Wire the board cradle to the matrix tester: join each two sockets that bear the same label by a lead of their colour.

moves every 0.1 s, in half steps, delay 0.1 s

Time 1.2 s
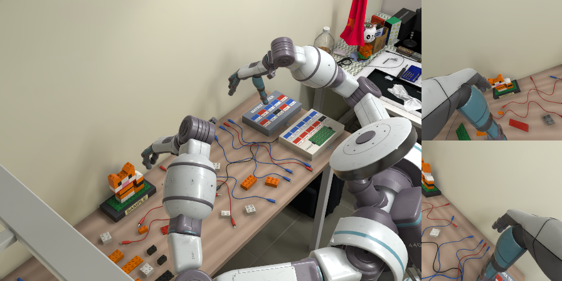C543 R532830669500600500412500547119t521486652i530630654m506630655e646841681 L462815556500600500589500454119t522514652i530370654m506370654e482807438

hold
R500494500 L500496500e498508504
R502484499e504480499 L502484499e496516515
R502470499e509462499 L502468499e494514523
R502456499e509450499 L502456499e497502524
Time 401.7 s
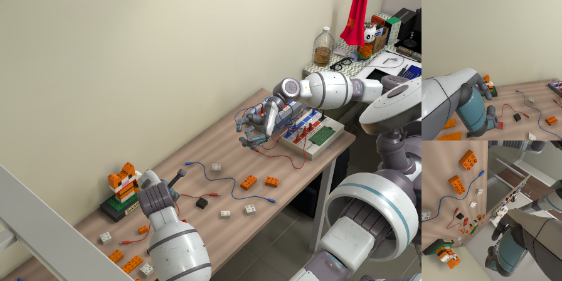C543 R519833611405511470532542415007t524539634i526577635m509554593e668825671 L462821537538582543574500433006t524461633i526423635m509446593e511824405

R497540470549476491500e443446514
R498538480547476490500e443448511
R499536490547478490500e446444508
R499532499549480491500e447442507
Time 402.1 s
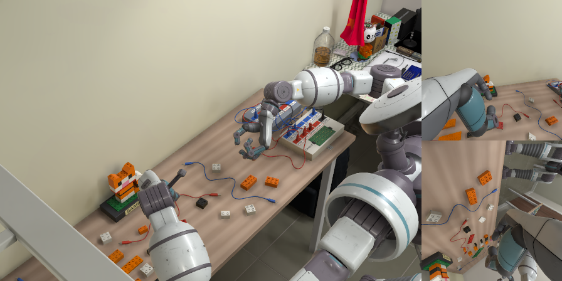C543 R518842605412528461547565441007t524539634i526577635m509554593e657815674 L462821537538582543574500433006t524461633i526423635m509446593e511824405

R500530508549482491500e452442506
R499528517547484490500e452442503
R499520525549486491500e455440500
R498516531549488491500e460436501
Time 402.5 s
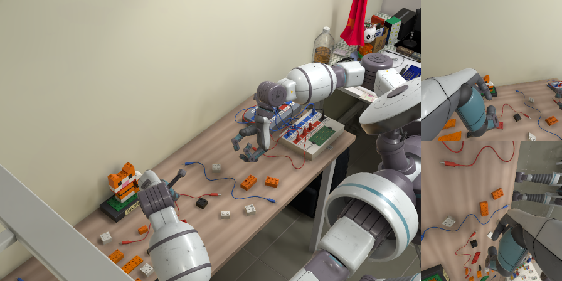C543 R519849608420546462557578473007t524539634i526577635m509554593e648803675 L462820537538582543574500433006t524461633i526423635m509446593e511824405

R499512538546488491500e460438498
R499506541546490491500e461440495
R498500545546492491500e466442495
R497492548544494492500e471442494
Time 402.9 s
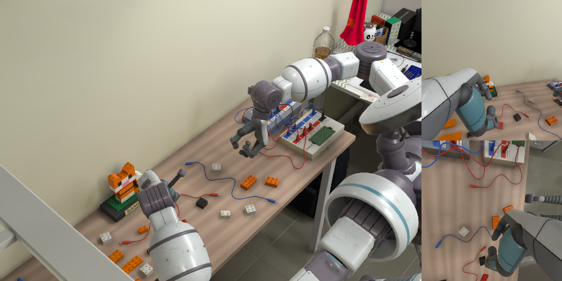C543 R519851616426561474562578505007t524539634i526577635m509554593e641790674 L462821537538582543574500433006t524461633i526423635m509446593e511824405

R499490550543494494500e471444491
R499486550543494494500e474446491
R500484548541496492500e471444489
R502480547540496494500e477446489
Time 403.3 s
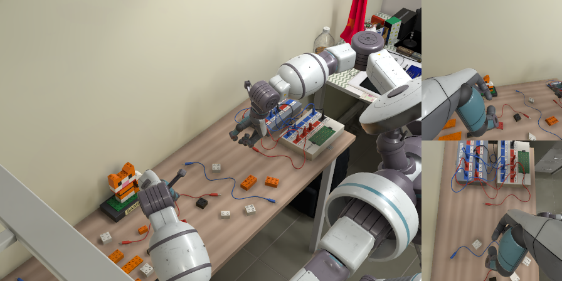C543 R519849628429570491565569532007t524539634i526577635m509554593e636779672 L462821537538582543574500433006t524461633i526423635m509446593e511824405

R505478544539498492500e474448486
R509482540537498491500e474456486
R511484536537498491500e474456486
R515490532536498489500e475458485
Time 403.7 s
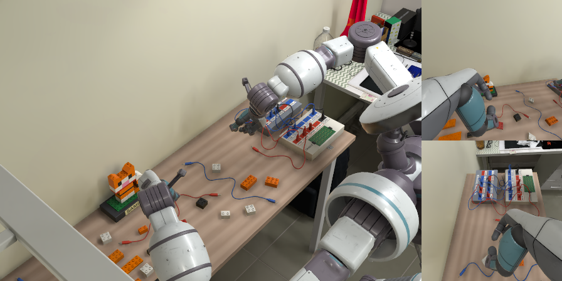C543 R520845638434574509567554550007t524539634i526577635m509554593e632769670 L462821537538582543574500433006t524461633i526423635m509446593e511824405

R518492529535498488500e473456482
R524500524532498485500e474464483
R527504518529498485500e474470483
R530506513526498484500e474474483
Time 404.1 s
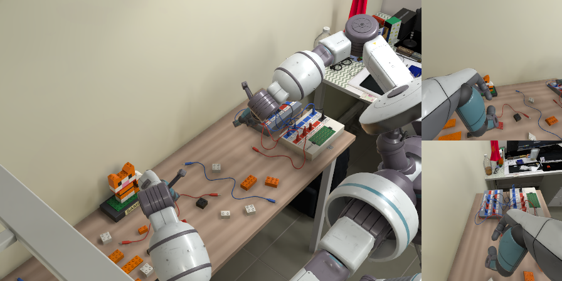C543 R525844645440576526570534563007t524539634i526577635m509554593e627761667 L462821537538582543574500433006t524461633i526423635m509446593e511824405

R531510507522500486500e477482486
R529512506519500485500e477484486
R527514506516500485500e477486486
R525510504515500487500e481484488
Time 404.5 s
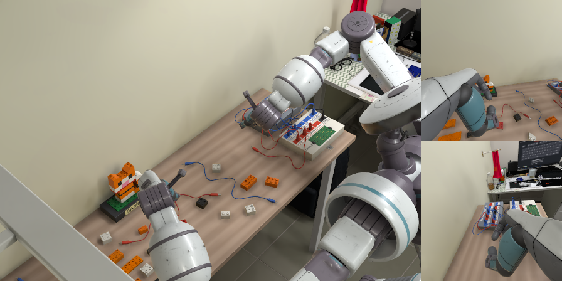C543 R532845647448577538572516568007t524539634i526577635m509554593e623757664 L462821537538582543574500433006t524461633i526423635m509446593e511824405

R524512503512500489500
R520508501510500491500
R518506502509500492500
R513504502507500493500
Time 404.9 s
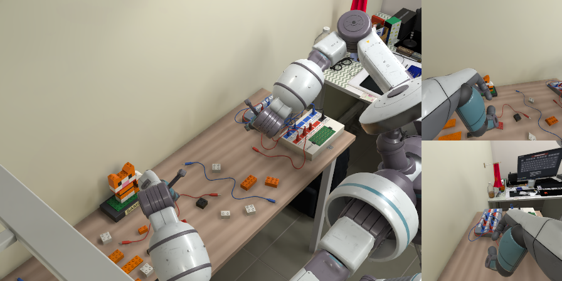C543 R537847648454577544573504569007t524539634i526577635m509554593e620756662 L462821537538582543574500433006t524461633i526423635m509446593e511824405

R510502502504500496500e495490494
R506502500503500497500e497490497
hold
R500500500
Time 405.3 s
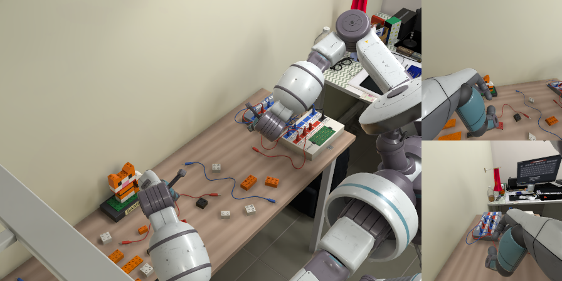C543 R539848649455577546572500569007t524539634i526577635m509554593e619755662 L462820537538582543574500433006t524461633i526423635m509446593e511824405

hold
hold
hold
R500504500i500501500
R501512501
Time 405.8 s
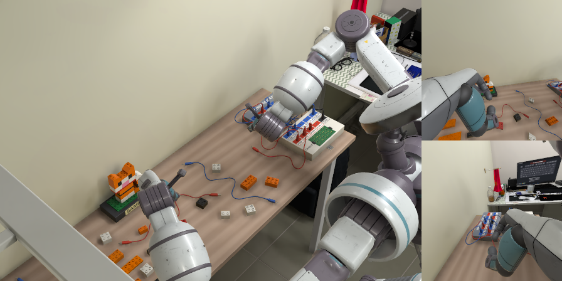C543 R539848649456577547573500569007t524539634i526577635m509554593e619755662 L462821537538582543574500433006t524461633i526423635m509446593e511824405

R501528501
R501542501 L499500501
R501560501
R501572501
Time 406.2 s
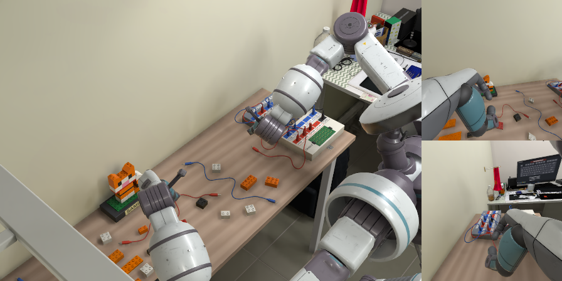C543 R539855649456577546573500569007t524539634i526578635m509554593e617761662 L462820538538582543574500433006t524461633i526423635m509446593e510824405

R501580501
R501578501e475548496
R501572499e478540496
R501560499
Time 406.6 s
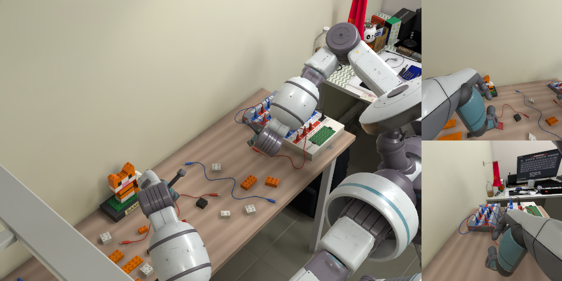C543 R539871649456577547573500569007t524539634i526578635m509554593e612771662 L461821538538582543574500433006t524461633i526423635m509446593e510824405

R500548500
R500540500
R500526500
R501516499
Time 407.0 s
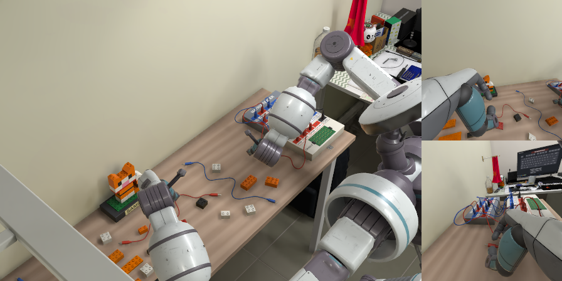C543 R539881649456577547573500569007t524539634i526578635m509554593e610777661 L461820538538582543574500433006t524461633i526423635m509446593e510824405

hold
R500502500
hold
hold
R501502504
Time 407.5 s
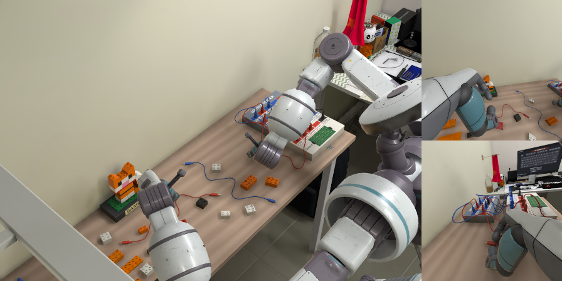C543 R539883649456577547572500569007t524539634i526578635m509554593e610777661 L461820538538582543574500433006t524461633i526423635m509446593e510824405

R502504509
R503510516
R504514523500502500500
R503516519
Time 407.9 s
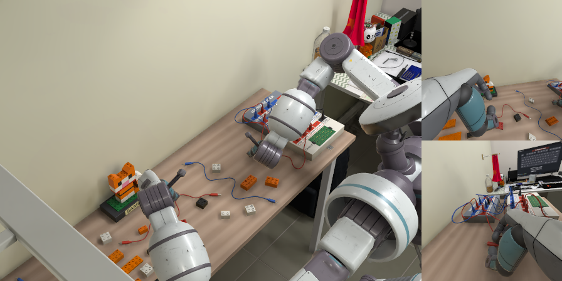C543 R540884652456577547573500569007t524539634i526578635m509554593e611778662 L461820538538582543574500433006t524461633i526423635m509446593e510824405

R502516511
R501516504
R501516501
R500512500
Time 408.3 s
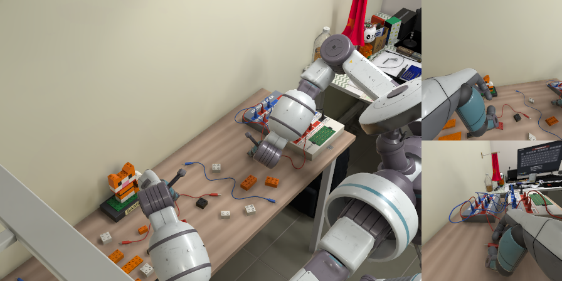C543 R540887654456577547573500568007t524539634i526578635m509554593e611780662 L461821538538582543574500433006t524461633i526423635m509446593e510824405

R500506500
R500504500t500499500
hold
hold
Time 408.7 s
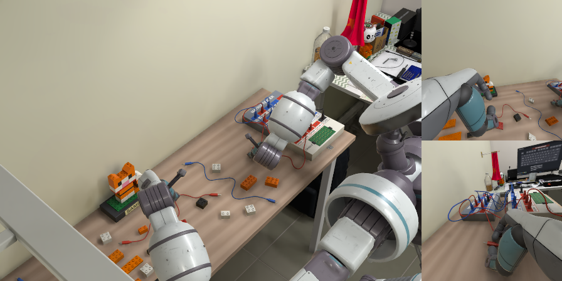C543 R540888654456577547573500568007t525539633i526578635m509554593e611781662 L462820537538582543574500433006t524461633i526423635m509446593e510824405

hold
R497504500500502500500t499503500i500497500
R496506498t499504500i500495500
hold
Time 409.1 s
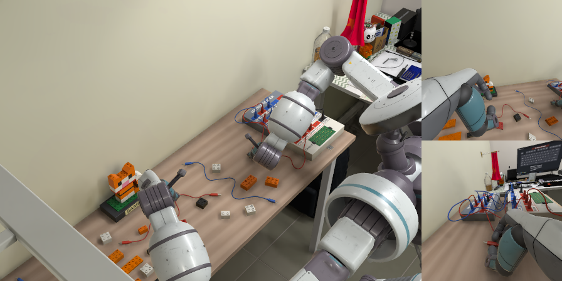C543 R540888654456577547573500568004t525541633i526576635m509555593e610781662 L462820537538582543574500433006t524461633i526423635m509446593e510824405

Rt500503500i501495500
Ri501495500
Rt499502501i501495500
Rt499503501i501495500
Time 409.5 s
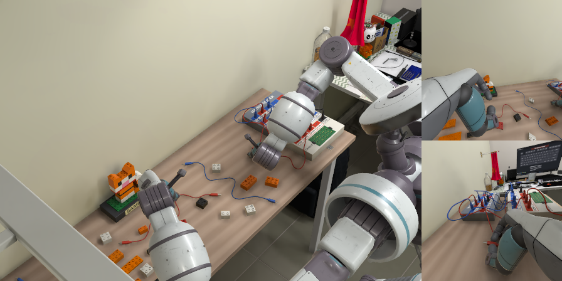C543 R540888654457577547574500568000t525543633i527571636m509554593e610781662 L462820537538582543574500433006t524461633i526423635m509446593e510824405

Rt499500500i500498499
Rt499503498i500495497m500500498
Rt500506497i501493496m500499496
hold
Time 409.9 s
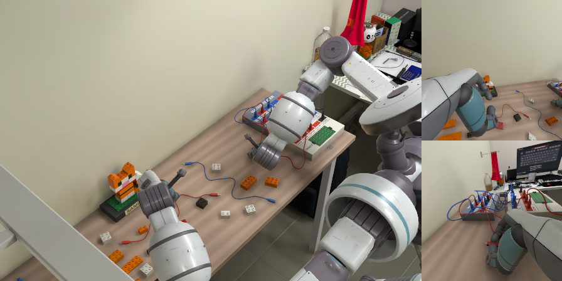C543 R540889654457577547574500568000t525544633i527570635m508554591e610781662 L462820538538582543574500433006t524461633i526423635m509446593e510824405

Rm500500496
Rm500500496
Rm500500496
Rm500500496
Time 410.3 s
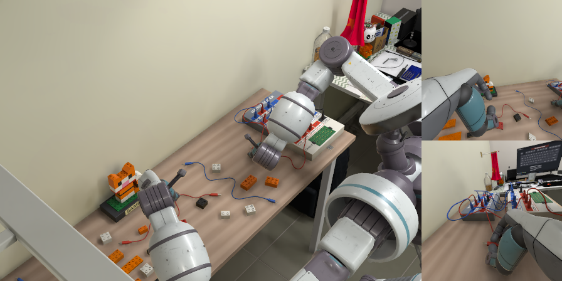C543 R540889654457577547574500568000t525544632i527569635m508554586e610781662 L462820537538582543574500433006t524461633i526423635m509446593e510824405

hold
Rm500500496
hold
Rt500506498i501494497m500500496
R499500501t500508497i501492496m500501497
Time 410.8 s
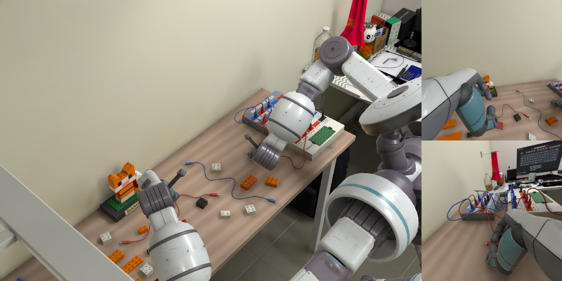C543 R540889654456577547574500568000t525544632i527569635m508555582e610781662 L462820537538582543574500433006t524461633i526423635m509446593e510824405

R499494501t500509497
R500486500i502491496
R500478500t500506497i501494497
R500472500t500504498i501495498
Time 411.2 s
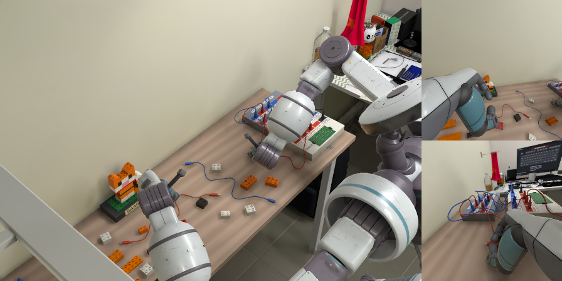C543 R540887654456577547574500568000t524544633i528569636m508556579e611779662 L461821538538582543574500433006t524461633i526423635m509446593e510824405

R500468500
R500468500e504474499
R500474500
R500486500
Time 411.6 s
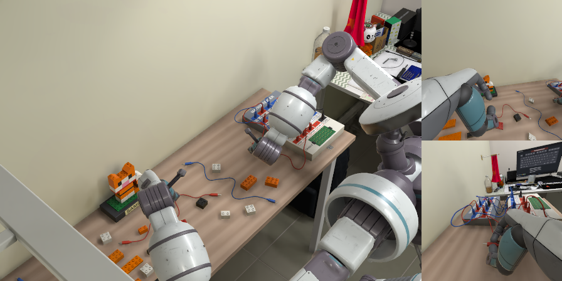C543 R540880654456577547574500568000t524544633i527569636m508556579e612775663 L462820538538582543574500433006t524461633i526423635m509446593e510824405

hold
L500500500
hold
R500498500
R500494500497504500500
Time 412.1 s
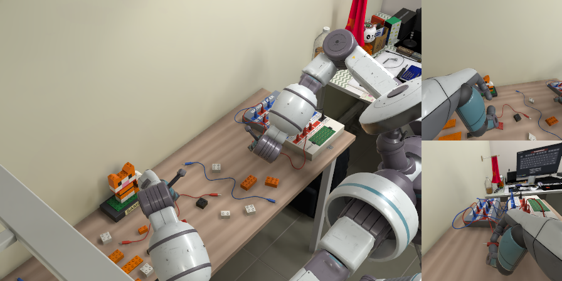C543 R540879654457577547574500568000t524544633i527569636m508556579e613774663 L461820538538582543574500433006t524461633i526423635m509446593e510824405

R500488503493506501500
R501478507487512504500
R504468510480518505500
R505458514473522506500
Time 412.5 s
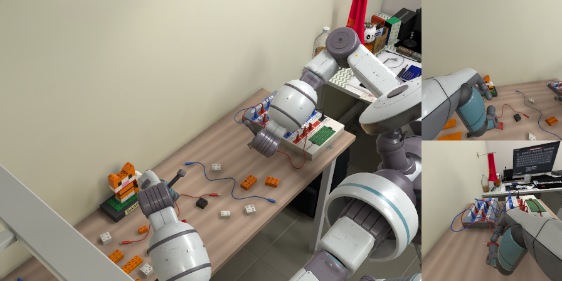C543 R540875655459580544579507561000t524544633i527569636m508556579e617773665 L461821537538582543574500433006t524461633i526423635m509446593e511824405

R508454517470522505500t501505498
R509456519470524505500t501506498i501494497
R510458520470524505500t501507497
R510458523470524505500t501506497
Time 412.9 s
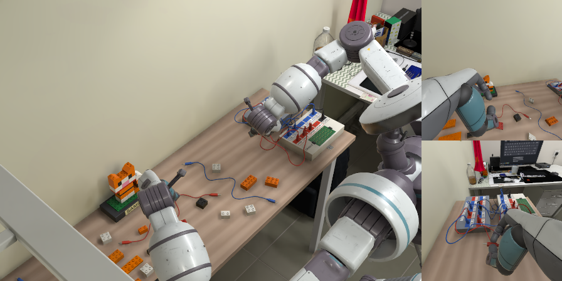C543 R542866658462586533587523543000t524544633i527569636m508556579e629770669 L462820537538582543574500433006t524461633i526423635m509446593e511824405

R510458526468524507500t501507497i501493497e556490517
R513462529468526507500t501508497i501493496e554494516
R514464530470524505500t501509496i501492496e553498514
R517466531470524505500t501510496i502491495e553504514
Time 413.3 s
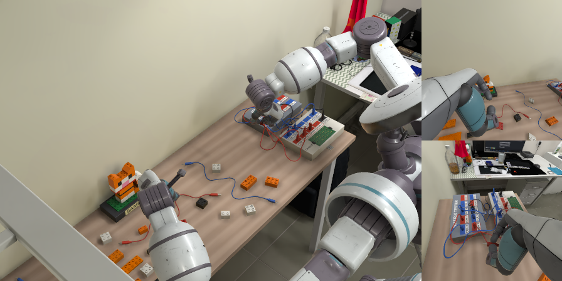C543 R545858663462590520592534520000t524544633i527569636m508556579e641769672 L462820537538582543574500433006t524461633i526423635m509446593e511824405

R517468533471524507500e552504513
R518472535471524507500t501509496
R519472536470524505500t501508496i501492496
R521476538468524507500t501507497i501493497
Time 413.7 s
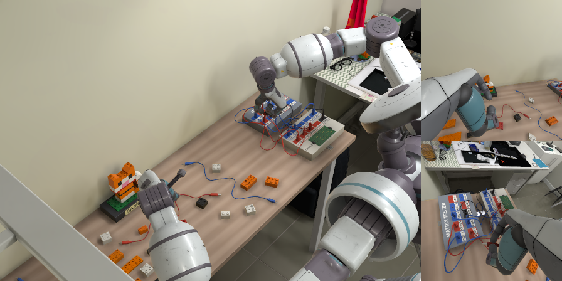C543 R549851669460592507592540495000t524544633i527569636m508556579e652770675 L462820537538582543574500433006t524461633i526423635m509446593e511824405

R520478541468526507500t501508496i501493496
R523480541470526505500i502492495
R523484541470524505500t502509496i502491495
R523488541471524507500
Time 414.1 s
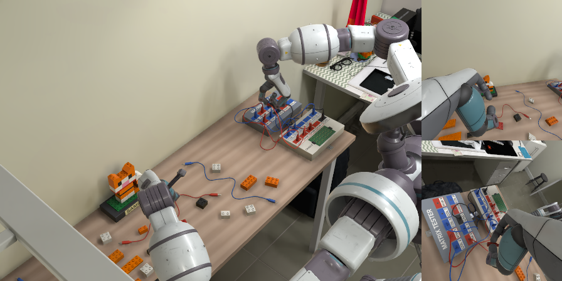C543 R553847677456590494586540470000t524544633i528569636m508556579e661774676 L462820538538582543574500433006t524461633i526423635m509446593e511824405

R525490542471524507500t501509496i501492496
R525490542471524507500i501491495
R525494542468524507500e527516503
R523498544468524507500
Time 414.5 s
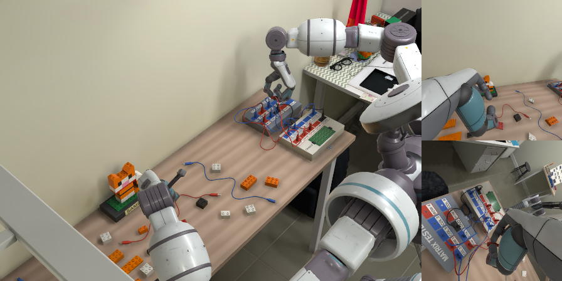C543 R558845686450585484577535446000t524544633i527569636m508556579e668778677 L462820538538582543574500433006t524461633i526423635m509446593e511824405

R523502544470526505500
R525502542471526507500
R526508541471524507500
R526510541470524508500
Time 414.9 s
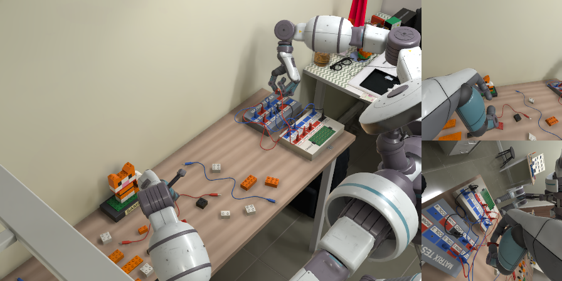C543 R563845694442578476564525427000t524544633i527569636m508556579e673783677 L461820538538582543574500433006t524461633i526423635m509446593e511824405

R523512541470524508500
R525518540470524505500
R523520538470524505500
R521526535470526508500
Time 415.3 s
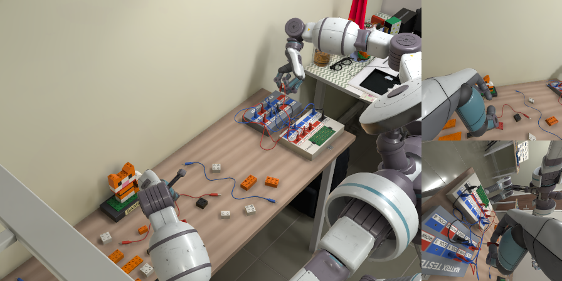C543 R568848702434569471548509413000t524544633i527569636m508556579e676790677 L461820537538582543574500433006t524461633i526423635m509446593e511824405

R521532532471526507500
R518538526474522507500
R514544522478518506500e501530499
R509552513484514503500t501508496i501492496
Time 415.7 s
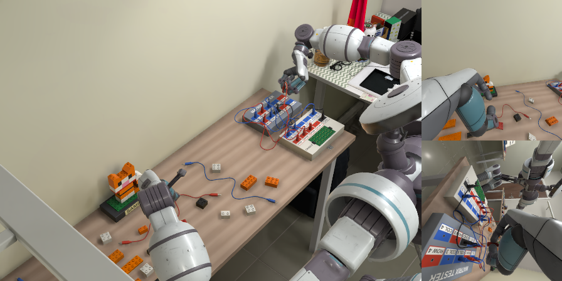C543 R571855708426560470534494406000t524544633i527569636m508556579e678798677 L462820538538582543574500433006t524461633i526423635m509446593e511824405

R504556507491508502500t501507496i501493496
R501556501496504501500t501506497i501494497
R501550501t501504498i501496498
R500538500
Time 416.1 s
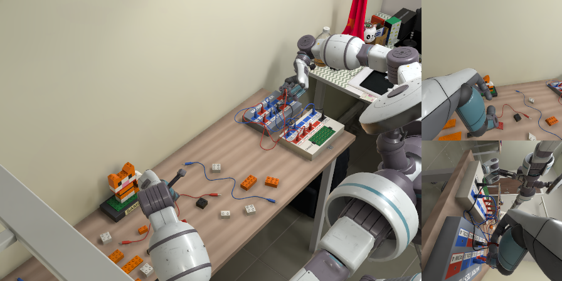C543 R572866709424558470530490405000t524544633i527569636m508556579e676803676 L461820538538582543574500433006t524461633i526423635m509446593e511824405

R500526500t501505498
R500512500
R500506500
hold
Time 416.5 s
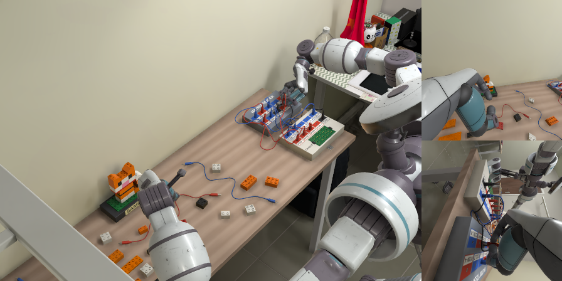C543 R572870709424558470530490405000t524544633i528569636m508556579e675805676 L461820538538582543574500433006t524461633i526423635m509446593e511824405

hold
hold
R504504502497500503500
R507508505496500504500
R505512506496500504500
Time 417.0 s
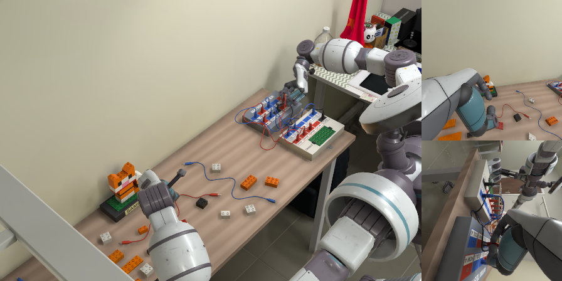C543 R572871709424557469530489405000t524544633i528569636m508556579e674806676 L461820537538582543574500433006t524461633i526423635m509446593e511824405

R501510504496500504500
R500510500
R500508500
R500506500
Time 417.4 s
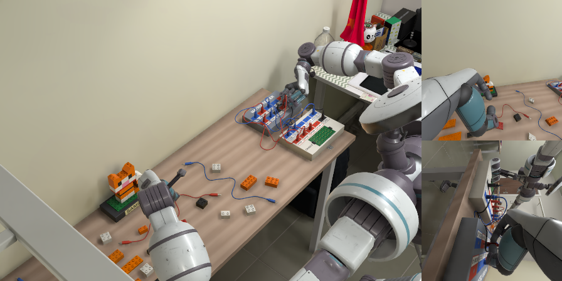C543 R573873710423555468530487406000t524544633i528569636m508556579e673808676 L461821538538582543574500433006t524461633i526423635m509446593e511824405

hold
Rt501506497i501495497
Rt502507497i501494497
Rt502509496i501492496
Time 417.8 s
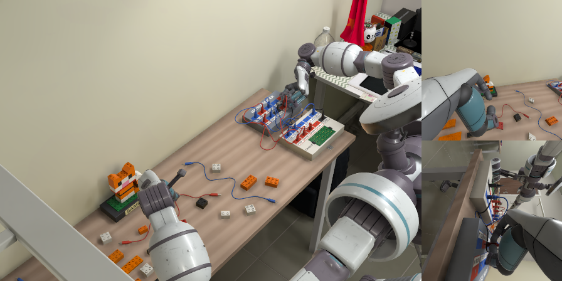C543 R573873710423555468530487406000t523544633i528569636m508556579e673808675 L462820537538582543574500433006t524461633i526423635m509446593e511824405

Rt502513494i502488494
Rt503516492i503486492
hold
R499504499i503485492
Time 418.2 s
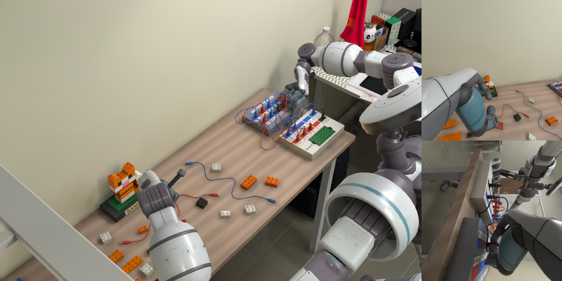C543 R573873710423555468530487405000t523544633i527569636m508556579e673808676 L462820537538582543574500433006t524461633i526423635m509446593e511824405

R499508499
R499510499
R499508499
R500508500
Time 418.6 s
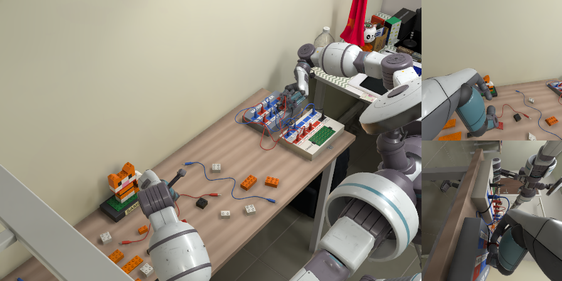C543 R573874710423555468530487405000t523544633i527568636m508556579e673809675 L462820538538582543574500433006t524461633i526423635m509446593e511824405

hold
R499506499500500500500
hold
hold
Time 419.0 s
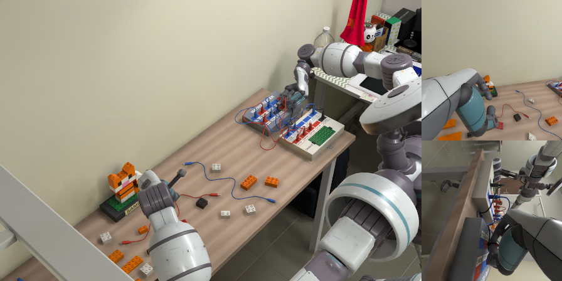C543 R573874710423555468530488405000t523544633i527568636m508556579e673809675 L462820537538582543574500433006t524461633i526423635m509446593e511824405

R500508500
R501514501
R500518503
R500522503
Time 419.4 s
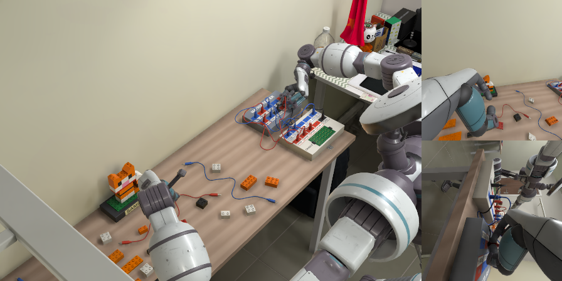C543 R573875710423555468530488406000t523544633i527568636m508556579e672810675 L462820537538582543574500433006t524461633i526423635m509446593e511824405

R501520504
R501522504
hold
R500520503
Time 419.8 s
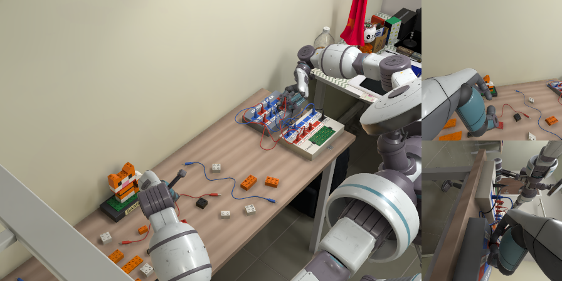C543 R573876710422554468530488405000t521545632i527569636m508556579e671810675 L462820537538582543574501433006t524461633i526423635m509446593e511824405

Rt505515493i503484490
hold
R500516503
R501508501
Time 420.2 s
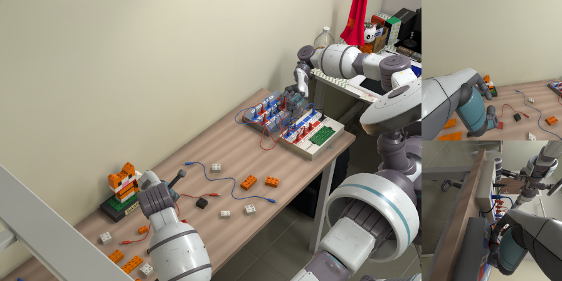C543 R573876710422554468530488405000t522545632i530569637m508556579e671810675 L462820537538582543574500433006t524461633i526423635m509446593e511824405

R501500501
R500498500t504510495i500489492m500499503
Rt503501499i498498496m500500507
Rt502495501i497506498m500499512
